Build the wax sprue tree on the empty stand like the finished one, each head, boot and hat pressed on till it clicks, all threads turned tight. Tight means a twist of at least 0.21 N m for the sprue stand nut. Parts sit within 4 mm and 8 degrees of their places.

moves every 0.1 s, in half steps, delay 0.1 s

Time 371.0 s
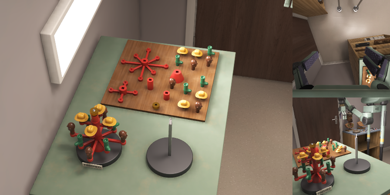C545 R643774664500600500466500406120e720749695

hold
B500501500
B501504500
B503508500
B505512500
B507516500
B508520500
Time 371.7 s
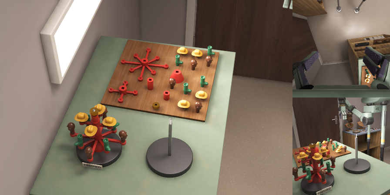C545 R640774661500600500466500406120e717749691

B509524500
B510527500
B512530499
B513533499
B513535500
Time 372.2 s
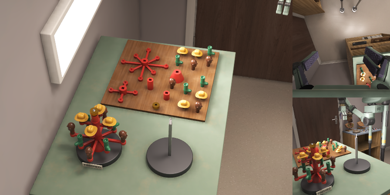C545 R630774650500600500465500406120e706749679

B514537500
B516539499
B517543499
B517544500
B517544500
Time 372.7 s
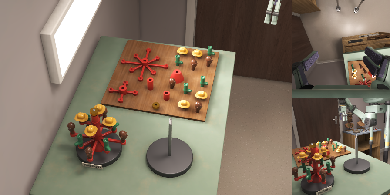C545 R615774634500600500465500406120e691749662

B518546500
B518546499
B517545500
B517545500
B517544499
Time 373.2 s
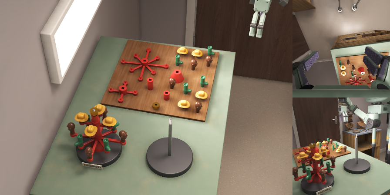C545 R599774615500600500465500406120e674749643

B517544499
B517543500
B516541500
B514538499
B513535499
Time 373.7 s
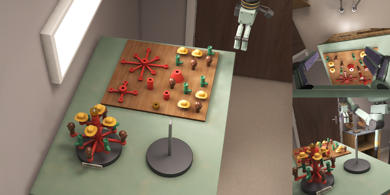C545 R582774597500600500465500406120e659749625

B512532500
B512530500
B511526500
B509523500
B507520500
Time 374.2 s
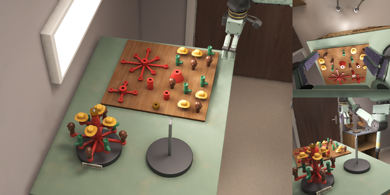C545 R571774584500600500465500406120e648749613

B506516500
B505512500
B503507500
hold
hold
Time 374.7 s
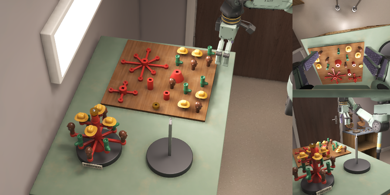C545 R566774579500600500465500406120e644749608

hold
hold
hold
R492482504500506502460
R478472511502518504460
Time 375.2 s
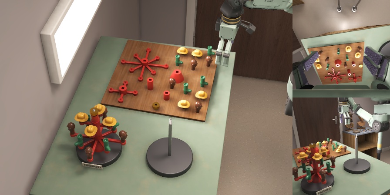C545 R567774579500600500465500406120e644748608

R451490522508544510460e480480495
R431520531511572516460e474488499
R425536535515588519460e468494503
R431540533519590517460e458494502
R437540530523590515467e442496504
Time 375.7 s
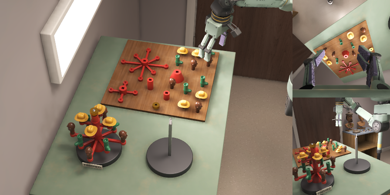C545 R552776586492599511421501438083e636744608

R441542530526592511500e434478494
R445542528526592507500e427458479
R447542526526590503500e407476483
R447546526526590499500e389492482
R445552528524590495500e377498475
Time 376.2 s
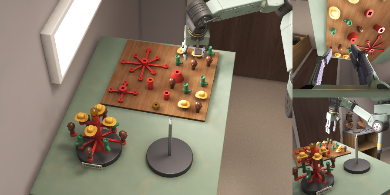C545 R537787593507593535401501517055e613739604

R441558528524590491500
R441562526522586489500
R453562522516564489500e399530470
R469554515508536492500e439526482
R486532507504516498500
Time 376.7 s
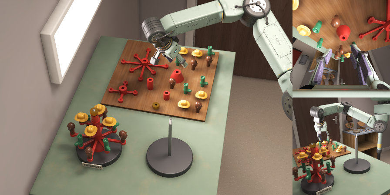C545 R523802600542584534436501576055e585744597

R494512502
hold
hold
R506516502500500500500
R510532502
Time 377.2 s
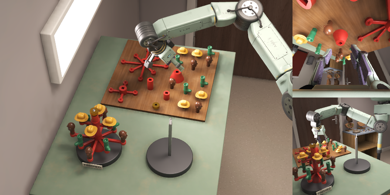C545 R522805600543584534439500579055e584745597

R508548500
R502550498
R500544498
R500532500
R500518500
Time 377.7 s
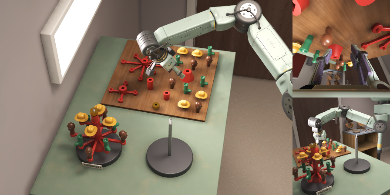C545 R524816600543584533439500579055e584750599

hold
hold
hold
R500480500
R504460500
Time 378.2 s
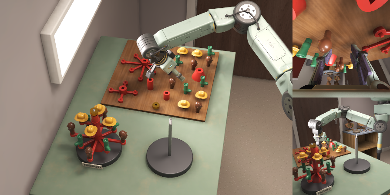C545 R524818600543584533439500579055e584750599

R518442501500494500500
R536434501500488500500
R554438502500482500500
R562456500500480500500
R550488500500486500500
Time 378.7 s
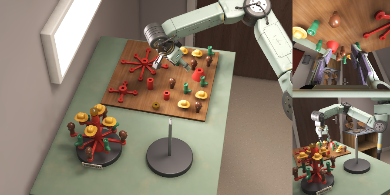C545 R532802600539584538431500572055e597739600

R532514501500492498500
R514518501
R504508500
hold
hold
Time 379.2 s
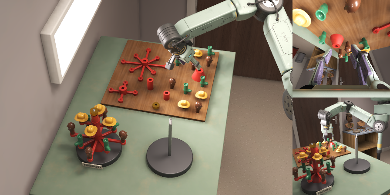C545 R538804600537584540427500568055e601739601

R504500502500522500500
R508500504500546500500
R512500506500562500500
R512500506500572500500
R514500507500576500500
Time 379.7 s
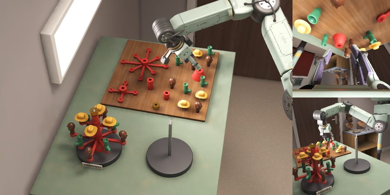C545 R540804601550584522461500592055e598741602

R512500508500578500500
R512502508500576500500
R512502506500578500500
R512500506500578500500
R510500506500578500500
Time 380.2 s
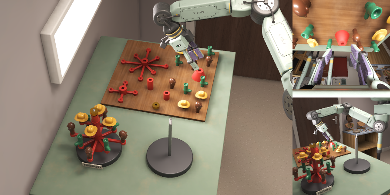C545 R543804603552584483530500595055e601744604

R510500508500578500500
R510500508500574500500
R508500506500566500500e552506514
R506500504500554500500e547514516
R504500504500534500500
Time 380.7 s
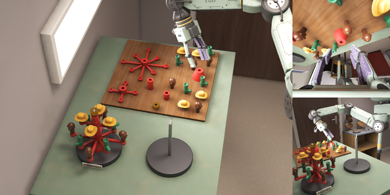C545 R546804605532584456581500559055e613746608

R502500502
hold
hold
R498516498500498500500
R498534498
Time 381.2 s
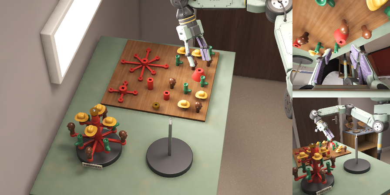C545 R546805605530584454584500555055e614746608

R498550498500498500500
R500552500
R500542500
R500530500
R500516500
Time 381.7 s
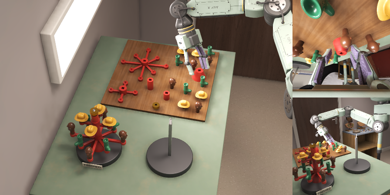C545 R545816605530584455583500555055e613752610

hold
hold
R500500500
R500500500500500500460
R500500500500500500460
R500500500500500500460
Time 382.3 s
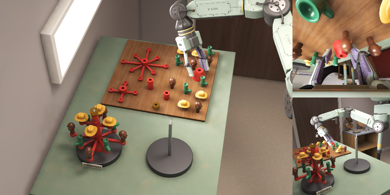C545 R545817605530584455583500555052e613752611

R500500500500500500460
R500500500500500500460
R500500500500500500490
R500500500500500502490
R500500500500500502490
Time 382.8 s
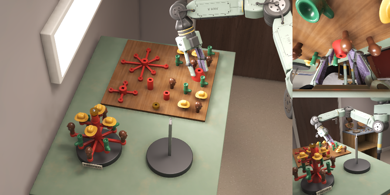C545 R545817605530584455583500555041e614752611

R500496500
R500476500
R498450496
R493422476
R484408449e497470486
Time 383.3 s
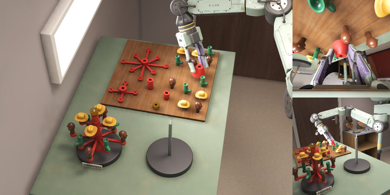C545 R545807603529584455583501555041e614747609

R475412421500502498500e490484492
R468422403498504498500e484494493
R464434391498506498500e474504497
R462440387498506500500e468506497
R462444383498506500500e460508495
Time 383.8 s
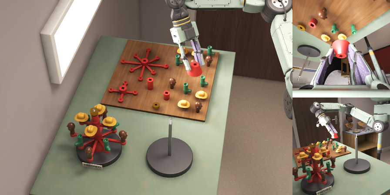C545 R537787577529584454585500553041e609745607

R462448383498506500500e454500488
R460452380498506500500e444504486
R462454381498508500500e439510484
R462456381498508500500e435508478
R460456378498506500500e427504469
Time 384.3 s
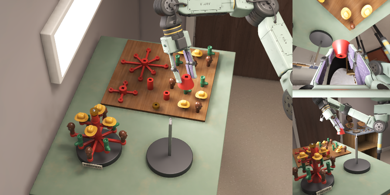C545 R527774546526584452588500547041e594746602

R460458378500506500500e425498461
R460462380500506502500e424502455
R462464385498506502500e424502449
R462468387498506500500e430496443
R469476409e438504450
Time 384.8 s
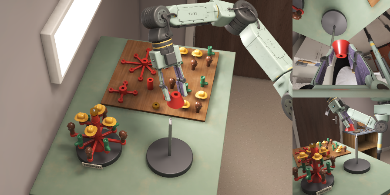C545 R516764514524584451590499543041e573745589

R479486431e451510462
R487494466
hold
hold
hold
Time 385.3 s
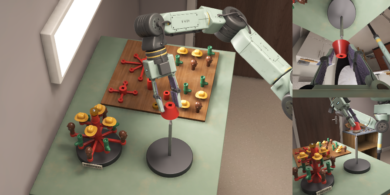C545 R513762505523584451591500542041e567746584

R500500500
hold
R502508498
R504520498
R504532498
R504534500
R502532500
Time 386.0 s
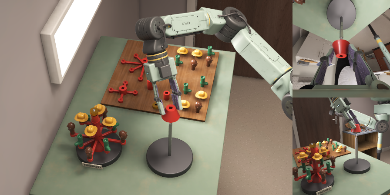C545 R514767505523584451591500543041e567749586

R500530500
R500530500
R500530500
R500524500
R500514500
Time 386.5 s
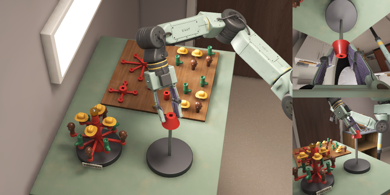C545 R514774505523584450591500542041e568752588

R500506498500500500500
hold
hold
hold
R500522500
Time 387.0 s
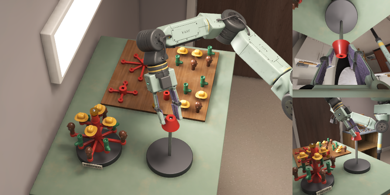C545 R514776505523584451591500542041e568752588

R500548500
R500574500
R500594500
R500600500
R500600500
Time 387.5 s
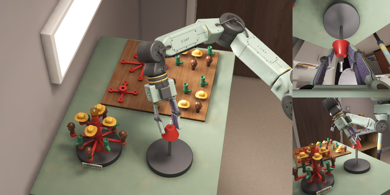C545 R514793505523584450591500542041e568762592

R500592500e499550514
R500584500
R500560500
R500534500
R500514498
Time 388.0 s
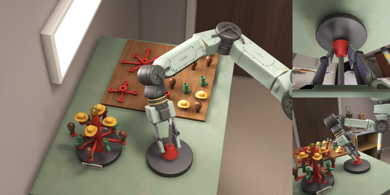C545 R514813505523584450591500542041e568771595

hold
R500502500
hold
R500502500500500500511
hold
hold
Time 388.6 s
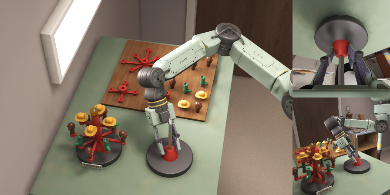C545 R514814505523584451591500542042e567771595

hold
R500496502
R498482512500504502500
R495466530500508502500
R490462566500518500500
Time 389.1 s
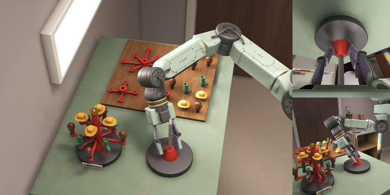C545 R514812506522584450591501541052e570770596

R482466599500532498500
R478474619500544500500
R477478625502550500500
R477482627502556500500
R477484625502560500500e581488533
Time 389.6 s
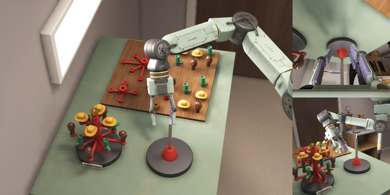C545 R509804534503584446600500507052e590765608

R477488629502564500500
R475488631502566500500
R475490627500566500500
R475492629502568498500
R475494631502566498500
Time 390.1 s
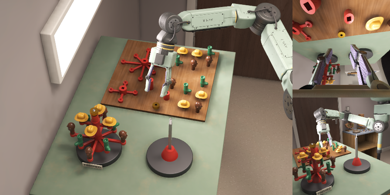C545 R502801569473585454586500449052e609760612

R477494627502562500500
R477498633502562500500
R477500631502558500500
R477504627502550500500
R480508615500540500500e492504500
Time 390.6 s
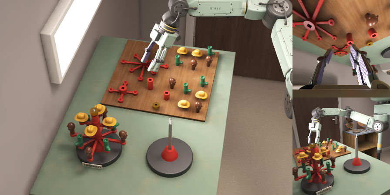C545 R496801603454585476546500411052e615754612

R485516591500528500500e490510502
R488522562502518500500e488514504
R493514528
R498506510
hold
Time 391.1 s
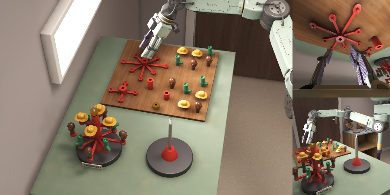C545 R493804621450585485529500404052e612757612

hold
R498516500500500500490
R498532502
R498544502
R500546500
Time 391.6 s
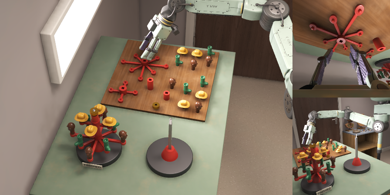C545 R493808621450585485529500404044e612759613

R500542500
R500530500
R500514500
hold
hold
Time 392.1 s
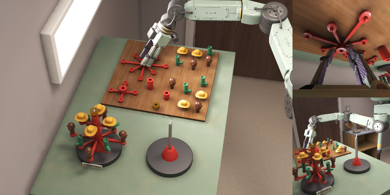C545 R493816621450585485529500404042e612762614

R500500500500500498460
R500500500500500498460
R500500500500500500460
R500500500500500500463
hold
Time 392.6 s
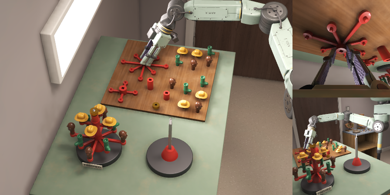C545 R493816621451586485529500404029e612762614

hold
hold
hold
R500496500
R500474498
